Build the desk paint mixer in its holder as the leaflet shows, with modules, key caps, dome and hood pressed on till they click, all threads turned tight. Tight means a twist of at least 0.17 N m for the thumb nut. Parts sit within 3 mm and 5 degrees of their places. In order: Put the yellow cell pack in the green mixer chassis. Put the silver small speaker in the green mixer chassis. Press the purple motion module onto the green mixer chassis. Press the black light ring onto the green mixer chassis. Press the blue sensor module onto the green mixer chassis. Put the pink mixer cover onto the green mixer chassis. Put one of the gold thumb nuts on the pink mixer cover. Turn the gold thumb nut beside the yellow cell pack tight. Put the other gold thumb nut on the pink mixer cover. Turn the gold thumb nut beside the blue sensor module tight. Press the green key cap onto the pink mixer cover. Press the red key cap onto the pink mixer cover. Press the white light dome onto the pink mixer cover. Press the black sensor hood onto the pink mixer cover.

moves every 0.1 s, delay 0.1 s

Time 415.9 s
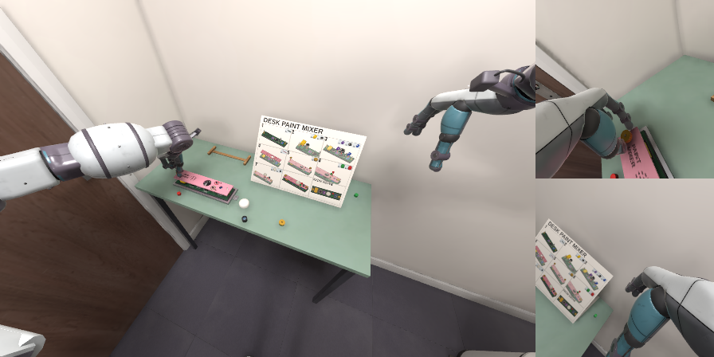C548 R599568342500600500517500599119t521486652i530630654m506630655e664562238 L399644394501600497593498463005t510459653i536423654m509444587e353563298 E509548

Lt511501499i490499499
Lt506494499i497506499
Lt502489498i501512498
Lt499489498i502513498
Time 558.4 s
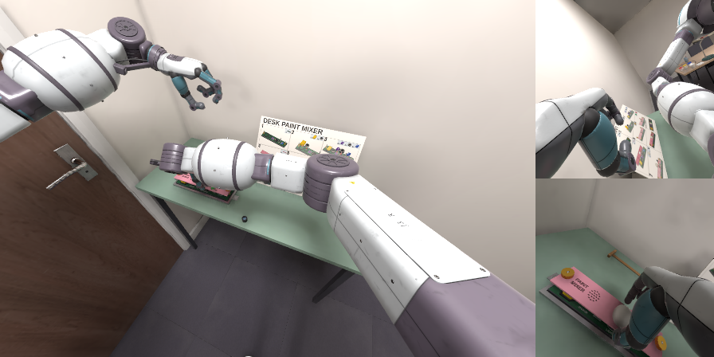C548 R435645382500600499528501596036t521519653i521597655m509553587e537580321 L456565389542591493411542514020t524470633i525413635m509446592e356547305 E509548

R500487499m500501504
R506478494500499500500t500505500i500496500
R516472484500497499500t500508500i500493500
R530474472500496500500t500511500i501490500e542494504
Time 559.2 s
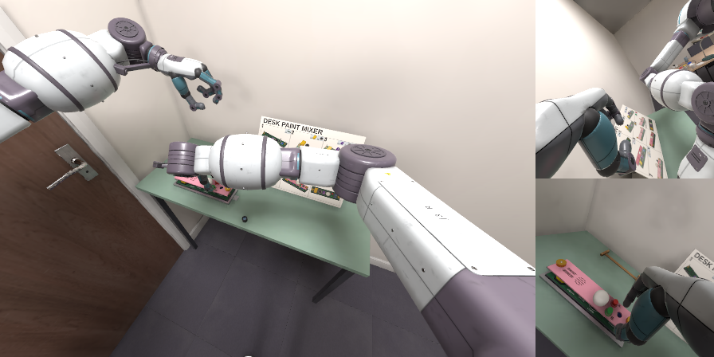C548 R447634370500600500522500598022t521528653i523587655m509554593e558574324 L456566389542591493411542514020t524470633i525413635m509446592e356547305 E509548

R550501451498492499500t500501500i500499500m499500500
R547505453498493500500t500502500i500498500m499500500
R543514458499494499500i500502500m500500501
R533523468499495499500t500501500
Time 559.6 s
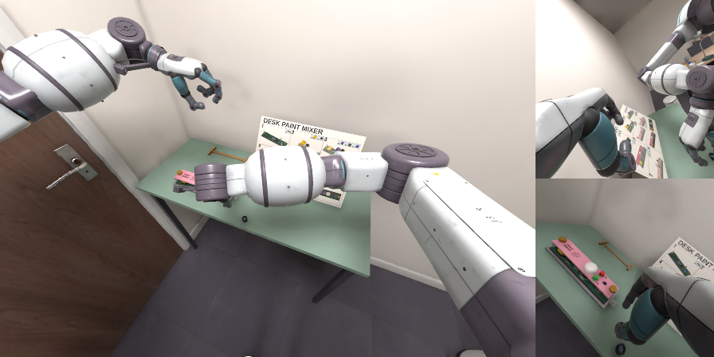C548 R469634348500600501510499599018t521530653i523583655m508554593e581572320 L456565389542591493411542514020t524470633i525413635m509446592e356547305 E509548

R520530480
R509530491
R503524497
R501514500
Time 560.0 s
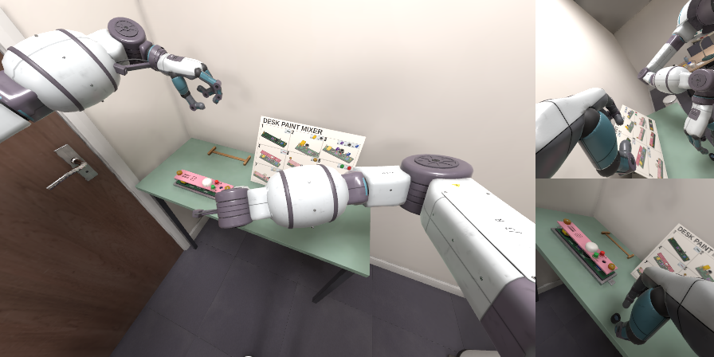C548 R477643339500600501506499600018t521531653i523584655m509554593e590576316 L456565389542591493411542514020t524470633i525413635m509446592e356547305 E509548

hold
hold
hold
hold
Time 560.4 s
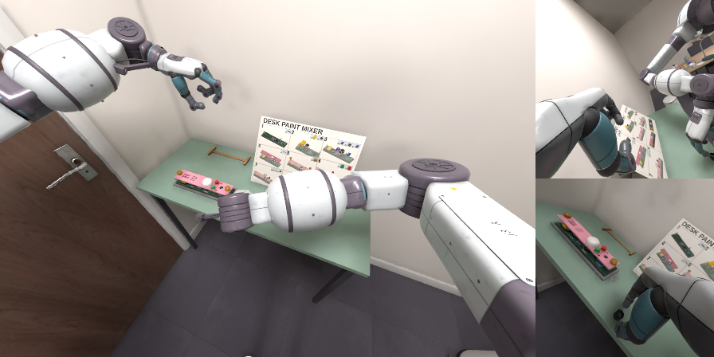C548 R478648339501600500506500600018t521531653i523584655m509554593e591578315 L456565389542591493411542514020t524470633i525413635m509446592e356547305 E509548

hold
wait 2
R501503504
R501507508500499501500
R501512509
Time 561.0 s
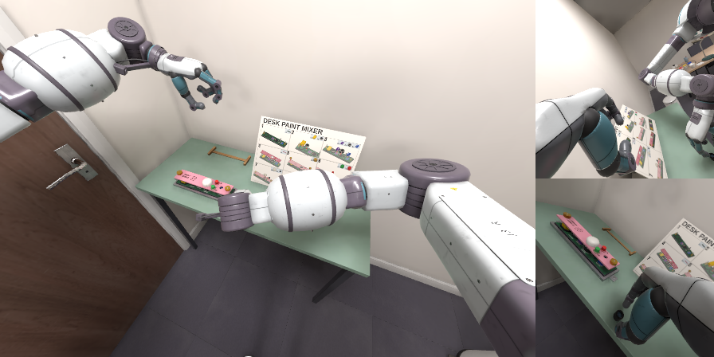C548 R478649340500600500506500600018t521531653i523584655m509554593e591578315 L456565389542591493411542514020t524470633i525413635m509446592e356547305 E509548

R501514507e501509496
R500513504
R500510501
R500505500
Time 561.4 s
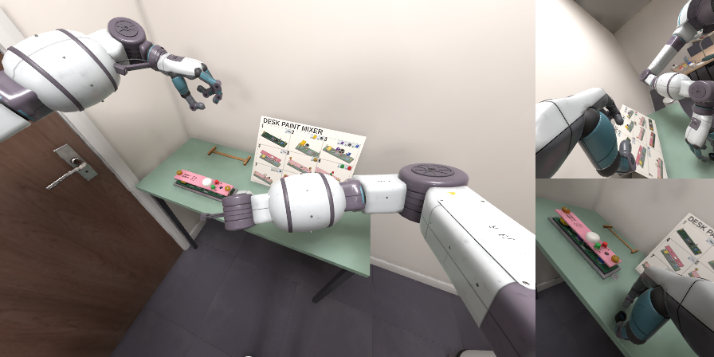C548 R479654342500600500505500600018t521531653i523584655m509554593e592580313 L456565389542591493411542514020t524470633i525413635m509446592e356547305 E509548

hold
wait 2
Rt500502500i500499500
Rt500505500i500496500
Rt500508500i501493500
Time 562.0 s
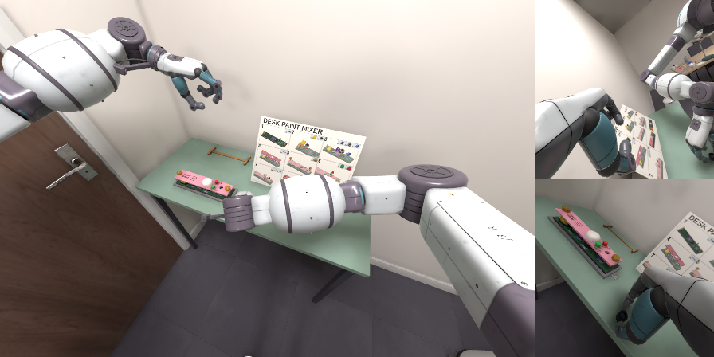C548 R479655342500600500505500600016t522532653i523584655m509554593e592581313 L456565389542591493411542514020t524470633i525413635m509446592e356547305 E509548

Rt500511500i501490500
Rt500502500i500499500m500500499
Rt500506498i500495498m500500497
Rt501510497i502490497m500499496
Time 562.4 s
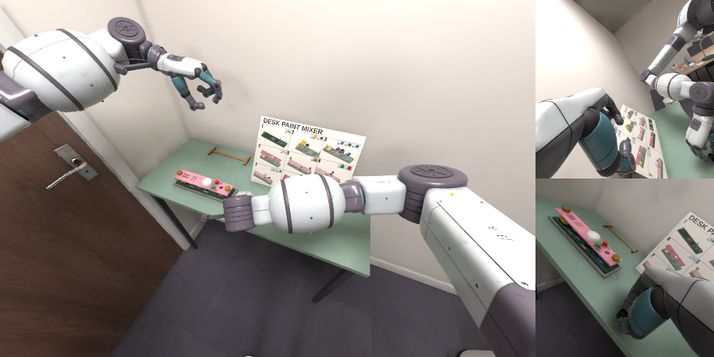C548 R479655342500600500505500600007t521539654i523578655m509554593e592581313 L456565389542591493411542514020t524470633i525413635m509446592e356547305 E509548

Rt501513496i502487496m500499496
R500499501m500500496
R500492500t501512497m500500496
R499482500i502488497m500500496
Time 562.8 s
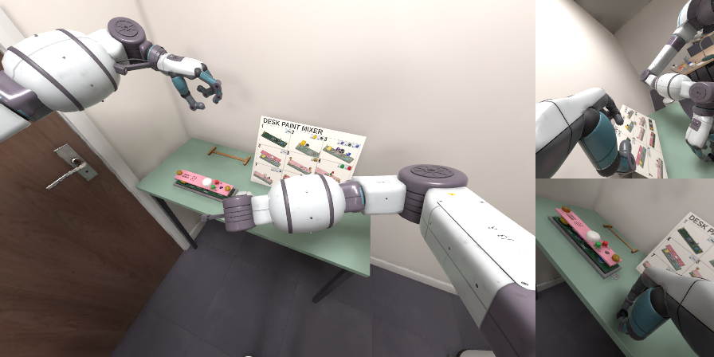C548 R479654342500600500505500600004t521540653i524576654m509554588e592581313 L456565389542591493411542514020t524470633i525413635m509446592e356547305 E509548

R498468502m500500496
R496458506
R486457517t502512496m500500496
R475466530
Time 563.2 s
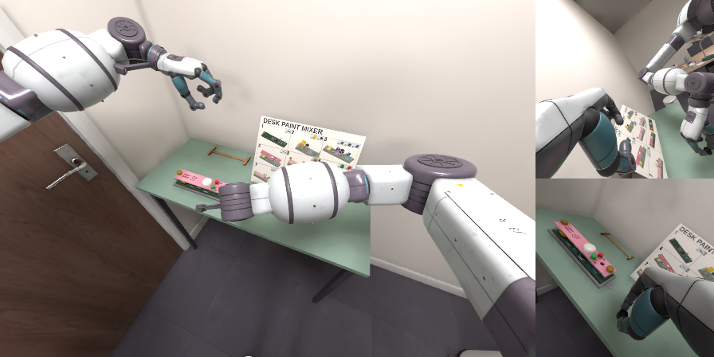C548 R478641343499600500505500600004t521540653i524576655m509554583e592575315 L456565389542591493411542514020t524470633i525413635m509446592e356547305 E509548

R465481543m500500497
R459492550t502512497m500501498
R459500550
R462501548e458500508
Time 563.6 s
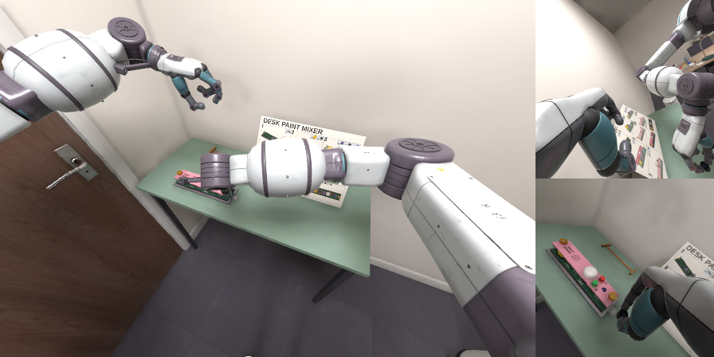C548 R464634360500600499505501600004t521541653i524576655m509555580e579569321 L456565389542591493411542514020t524470633i525413635m509446592e356547305 E509548

R470505539m500501499e465504505
R477510529
R486513517
R494512509
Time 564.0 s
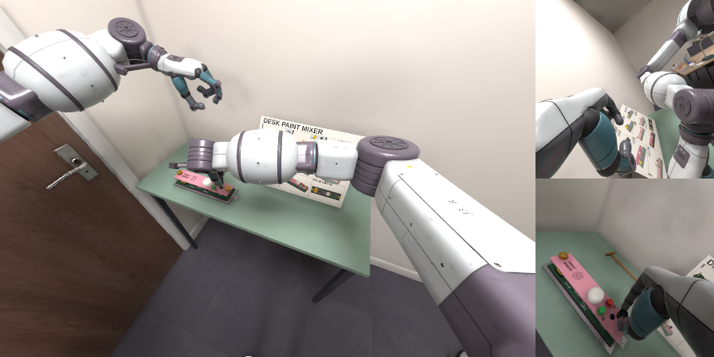C548 R452637375500600499505501600005t521541653i524576655m509556579e564569324 L456566389542591493411542514020t524470633i525413635m509446592e356547305 E509548

R499508503
R501505500
hold
hold
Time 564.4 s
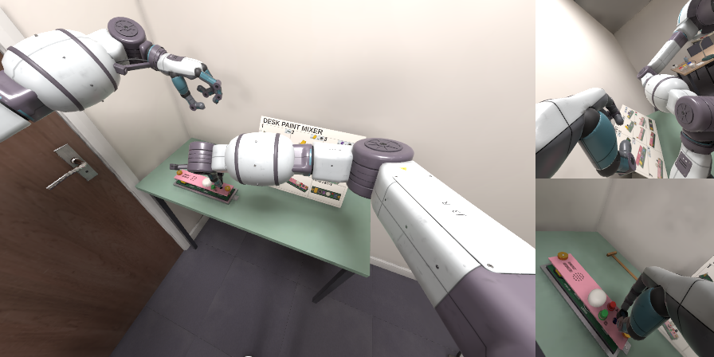C548 R451639376500600500505500600005t521541653i524576655m509556579e562571324 L456565389542591493411542514020t524470633i525413635m509446592e356547305 E509548

hold
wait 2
Rt503512497
hold
hold
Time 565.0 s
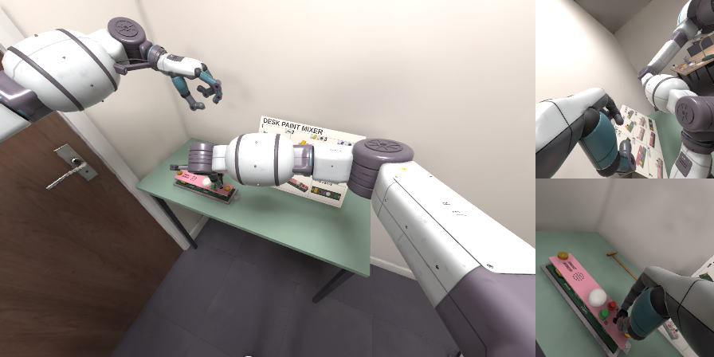C548 R451640376500600500505500600005t521541653i524576655m509556579e563571324 L456565389542591493411542514020t524470633i525413635m509446592e356547305 E509548

hold
R499502499501501500500
R499504498502501500500
R499505498
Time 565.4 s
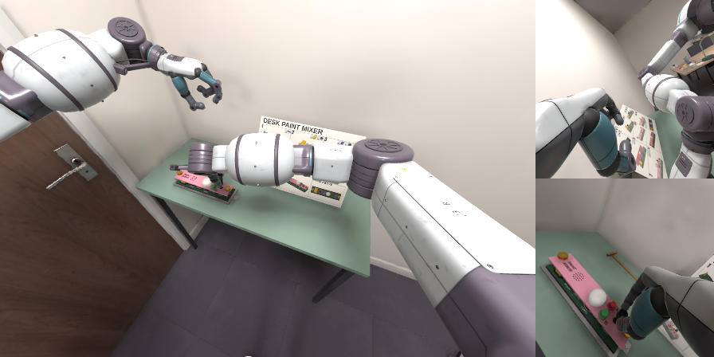C548 R451640376500600500505500600005t522540653i524576655m509556579e562571324 L456565389542591493411542514020t524470633i525413635m509446592e356547305 E509548

R500504499502500500500
R500504499502500500500
R500505498
R500505499
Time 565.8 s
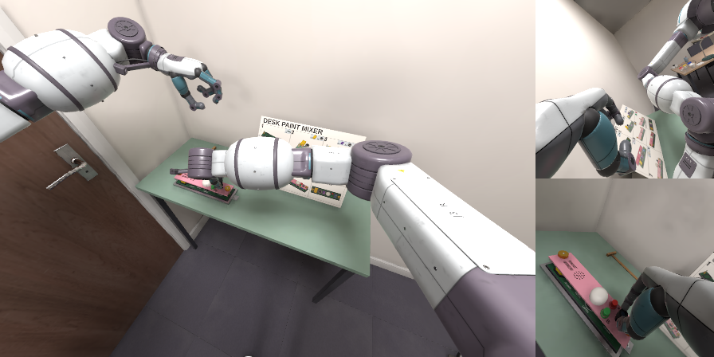C548 R451641376500600503506497600005t522540653i524576655m509556579e562572324 L456565389542591493411542514020t524470633i525413635m509446592e356547305 E509548

R500505500
R500505500
R500505500
R500505500
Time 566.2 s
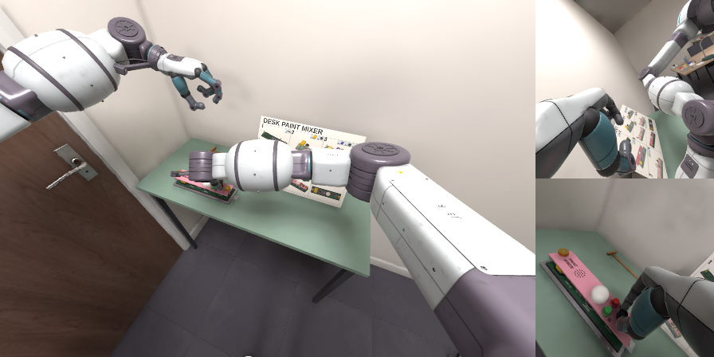C548 R451643375500600504506496600005t522540653i524576655m509556579e562573323 L456565389542591493411542514020t524470633i525413635m509446592e356547305 E509548

R500505500
R500506500
R500506500
R500500500
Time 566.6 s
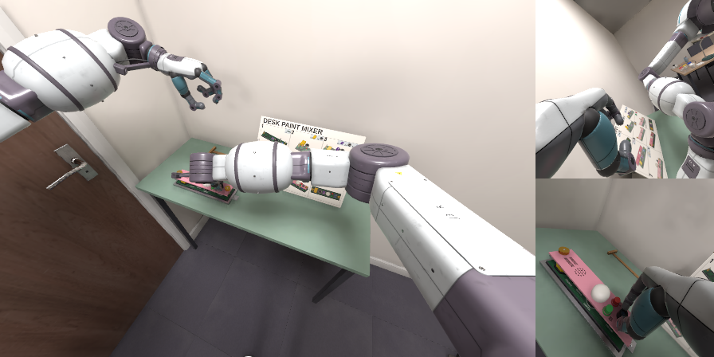C548 R451645376500600504506496600005t522540653i524576655m509556579e562574323 L456565389542591493411542514020t524470633i525413635m509446592e356547305 E509548

hold
hold
hold
hold
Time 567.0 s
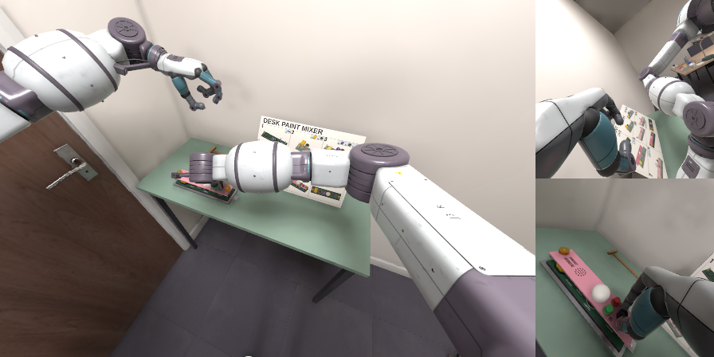C548 R451645375500600504506496600005t522540653i524576655m509556579e562574323 L456565389542591493411542514020t524470633i525413635m509446592e356547305 E509548

hold
Rt503514496i502486496
R500503500t503519494i502481493
R500505500i503480493
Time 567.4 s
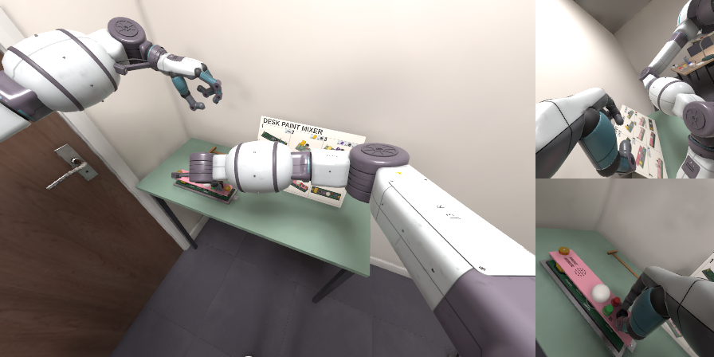C548 R451645375500600504506496600005t522541653i524576655m509556579e562574323 L456565389542591493411542514020t524470633i525413635m509446592e356547305 E509548

R500506500t503521493i503479493
R500508500
R500510500
R500512500
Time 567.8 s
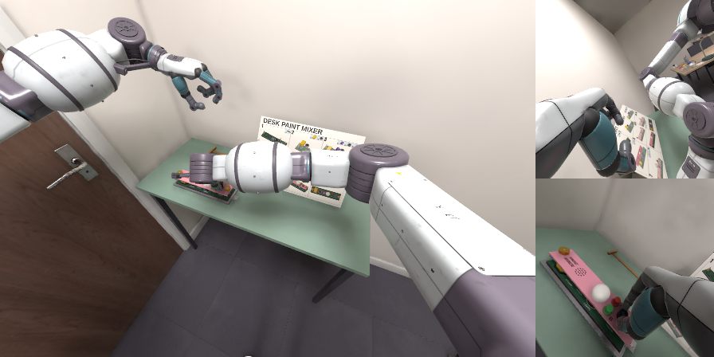C548 R451645376499600504506496600004t522541653i524576655m509556579e562574324 L456565389542591493411542514020t524470633i525413635m509446592e356547306 E509548

R500513500t502521493
R500501501500500500500
hold
L499501502
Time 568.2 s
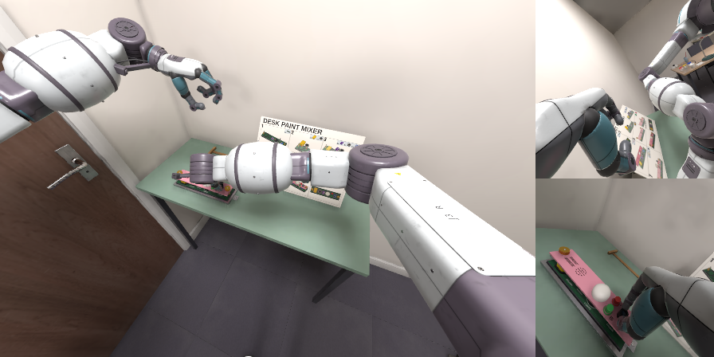C548 R451645376499600504506496600004t522542652i524576655m509556579e562574324 L456565389542591493411542514020t524470633i525413635m509446592e356547306 E509548

hold
hold
hold
hold
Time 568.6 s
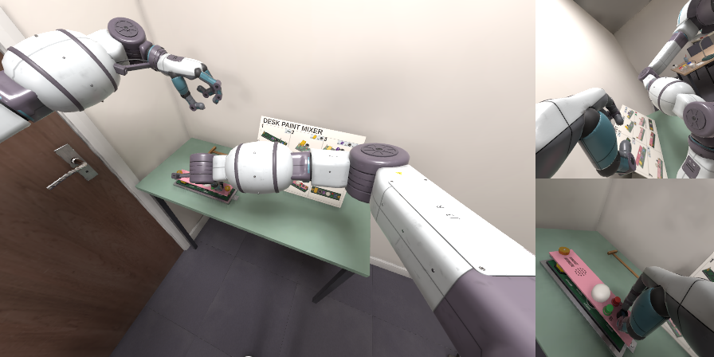C548 R451645375499600504506496600004t522541653i524576655m509556579e562574323 L456565389542591493411542514020t524470633i525413635m509446592e356547305 E509548

R500501500
R500499500
hold
R500498500
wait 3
R500500500t501511497i502489497
R500501500t500501500i500499500
Rt500499500i500501500
hold
Rt500500499i500501500
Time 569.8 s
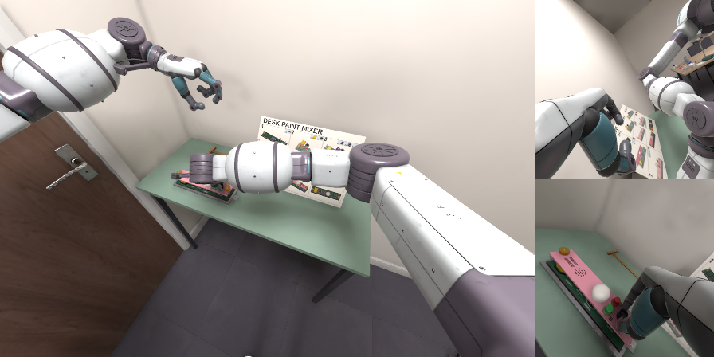C548 R451645375499600504506496600007t521539653i523578655m509556579e562573323 L456565389542591493411542514020t524470633i525413635m509446592e356547305 E509548

R500500500t500499500
Rt500495500i499505500m500500501
Rt500491500i499509499m500500502
Rt500493500i499507499m500499509
Rm500500507
Rm500500507
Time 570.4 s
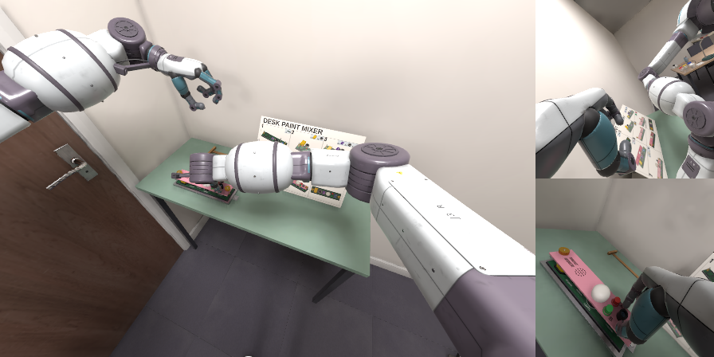C548 R451645375499600504506496600018t521532653i523585654m509555582e562573323 L456565389542591493411542514020t524470633i525413635m509446592e356547305 E509548

R500496500t500496500i499503500m500500506
R501487500t500493500i499506500m500498505
R506475497t500490500i499509500m500499504
R514463492499500499500t500490500i499509500
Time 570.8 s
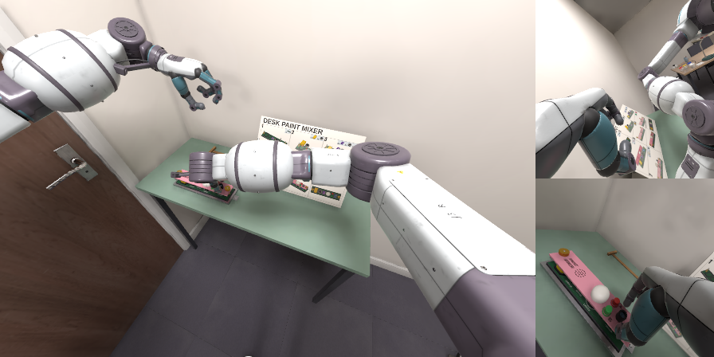C548 R451643375499600504506496600023t521528653i522589654m509554591e562572323 L456566388542591493411542514020t524470633i525413635m509446592e356547305 E509548

R526457486
R538455480498500499500
R545460475e547481494
R546462474497500500500i500501500e547483491
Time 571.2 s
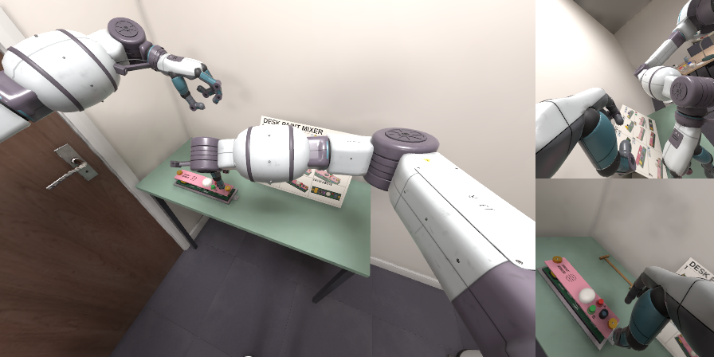C548 R460627370500600504506496600036t521519653i521597654m509554592e573563324 L456566389542591493411543514020t524470633i525413635m509446592e356547305 E509548

R541468477e541485491
R534473482497500499500
R525482486
R516487491
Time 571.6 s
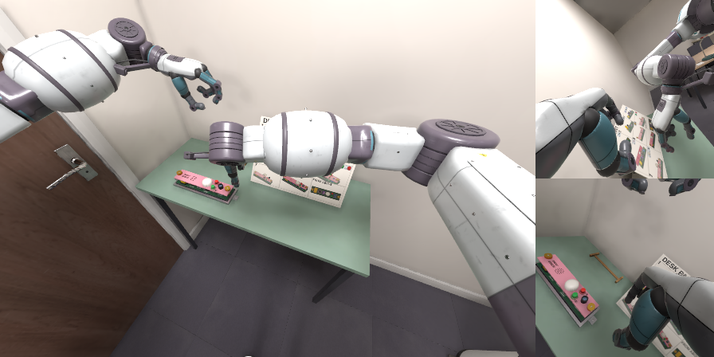C548 R476614361499600502506499600038t521518653i521598654m509554592e590557321 L456566389542591493411542514020t524470633i525413635m509446592e356547305 E509548

R510492495
R504497497
hold
hold
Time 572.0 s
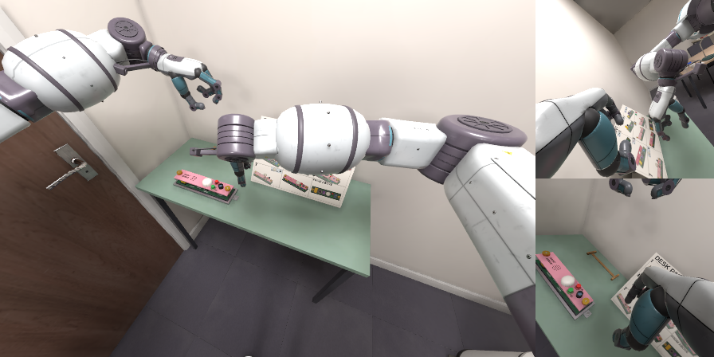C548 R481609358500600500506500600038t521518653i521598654m509554592e595555319 L456565389542591493411542514020t524470633i525413635m509446592e356547305 E509548

hold
hold
hold
hold
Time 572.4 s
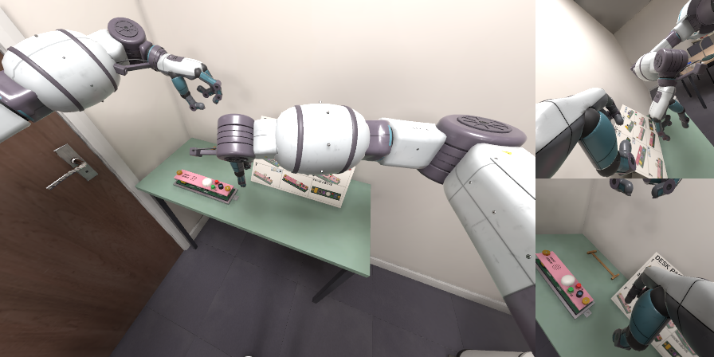C548 R481610358500600500506500600038t521518653i521598654m509554592e595555319 L456566388542591493411542514020t524470633i525413635m509446592e356547305 E509548

hold
hold
hold
hold
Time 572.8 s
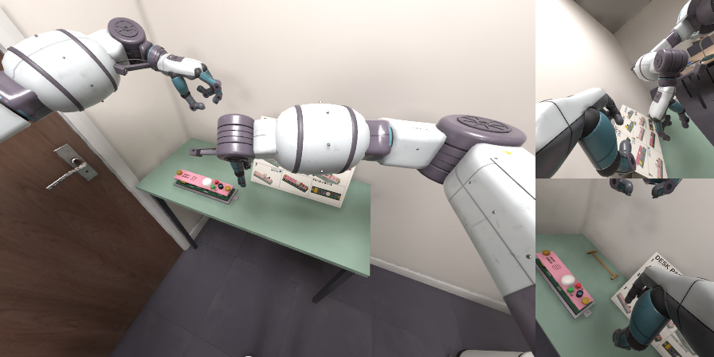C548 R481610358500600500506500600038t521518653i521598654m509554592e595555319 L456566389542591493411542514020t524470633i525413635m509446592e356547305 E509548

hold
hold
hold
hold
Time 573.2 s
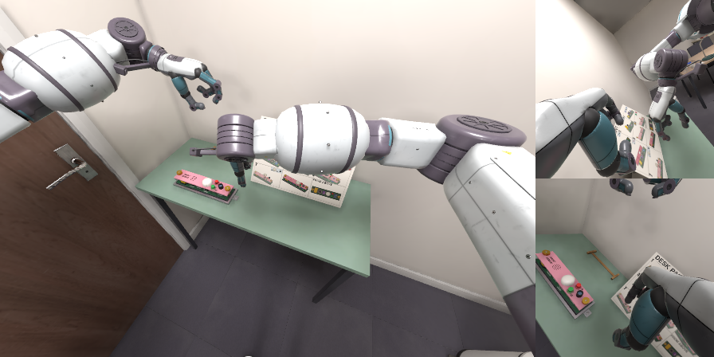C548 R481610358500600500506500600038t521518653i521598654m509554592e595555319 L456566389542591493411542514020t524470633i525413635m509446592e356547305 E509548

done
